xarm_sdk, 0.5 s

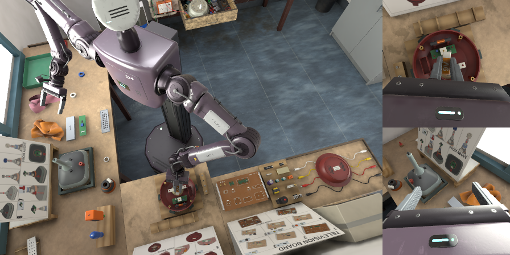R 347 -439 305, 82 7 -57, 9 -100 0, 110. L 350 325 113, 48 22 -85, 41 -91 0, 16. Base. Camera 444 507 1255, -35 -24 -91, -51 86 -3
right.set_servo_cartesian([346.9, -439.5, 304.6, 179.9, -55.1, 5.1])
right.set_gripper_position(850)
left.set_servo_cartesian([349.9, 324.6, 112.8, -180.0, -31.9, 24.4])
left.set_gripper_position(124)
base.move(0.0, 0.0, 0.0)

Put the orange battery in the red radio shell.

right.set_servo_cartesian([346.8, -439.5, 304.6, 179.9, -55.1, 5.1])
left.set_servo_cartesian([316.3, 372.0, 106.0, -180.2, -31.9, 43.9])
left.set_gripper_position(0)
base.move(-0.2, -0.1, 0.0)
